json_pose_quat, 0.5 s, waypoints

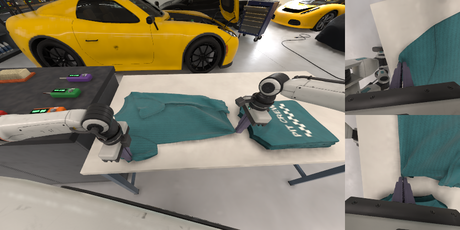R 520 -240 38, 0 0 -100, 99 17 0, 2. L 296 238 21, 0 -1 -100, 98 18 0, 4. Base. Head 11 49. Camera 147 16 508, 65 13 -75, 20 -98 0
{"right": {"position": [0.520, -0.240, 0.038], "rotation": [0.002, 0.644, 0.765, -0.001], "gripper": 0.002}, "left": {"position": [0.296, 0.238, 0.021], "rotation": [0.003, 0.642, 0.767, -0.002], "gripper": 0.004}, "base": [0.000, 0.000, 0.000], "head": [0.200, 0.852]}

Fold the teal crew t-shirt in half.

{"right": {"position": [0.509, -0.243, 0.039], "rotation": [0.001, 0.609, 0.794, -0.003], "gripper": 0.003}, "left": {"rotation": [0.002, 0.642, 0.767, -0.001], "gripper": 0.005}}
